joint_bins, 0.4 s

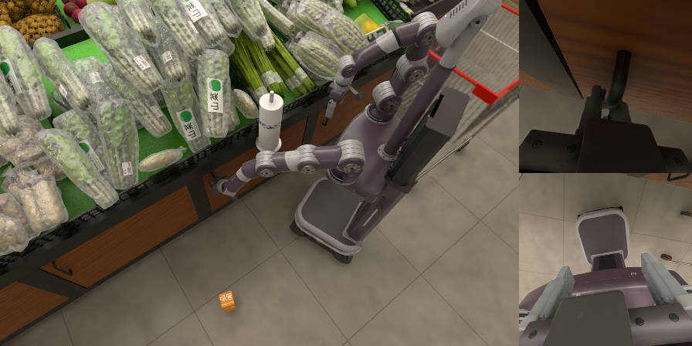R joints -40 -15 12 130 0 53 40, 233 -43 981, 0 0 -100, 0 -100 0, 94. L joints 32 101 -8 57 -89 -31 48, 608 396 569, 64 -21 -74, -30 -95 1, 15. Torso joints 604. Camera -2 928 1980, 28 -43 -86, -83 -56 2

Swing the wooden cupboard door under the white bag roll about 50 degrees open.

128 128 128 128 128 128 128 255 138 105 147 162 176 123 71 0 128
